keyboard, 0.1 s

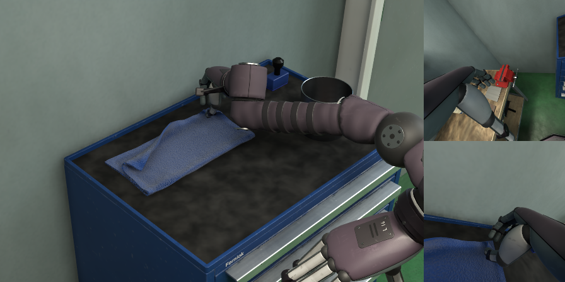R 9 922 1434, -21 93 29, -21 -34 92, 22, tips 15 23 139, 21 61 140, 4 61 140, -13 61 136, -28 64 121. L 180 652 583, 0 100 0, 100 0 -1, 114, tips 15 24 137, 21 -109 141, 4 -109 141, -13 -110 136, -28 -111 118. Camera 1916, 1 58 81, 100 -2 0

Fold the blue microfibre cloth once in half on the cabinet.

R> d1 r1 w10 i2 q1 j1 x1
